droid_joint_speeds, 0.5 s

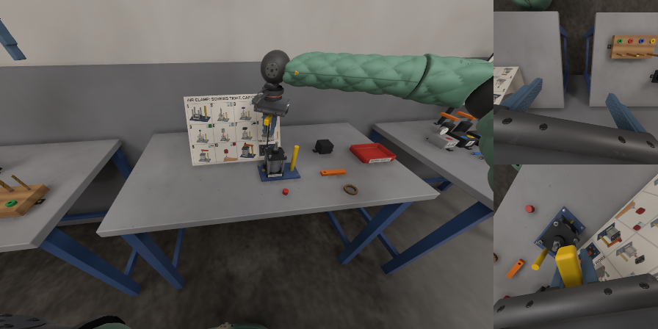R joints 104 31 -94 107 -78 90 -85, 709 -13 196, 1 0 -100, 34 94 1, 17. L joints 12 121 2 100 123 -98 10, 546 656 448, 0 0 -100, 0 100 0, 110. Torso joints 574. Base. Camera 144 13 502, 76 8 -65, 10 -99 0

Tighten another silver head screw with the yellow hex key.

[0.12, -0.01, -0.15, 0.00, 0.08, -0.11, 2.03, 0.99, 0.00, 0.00, 0.00, 0.00, 0.00, 0.00, 0.00, 0.00, 0.000, 0.000, 0.000, 0.000]
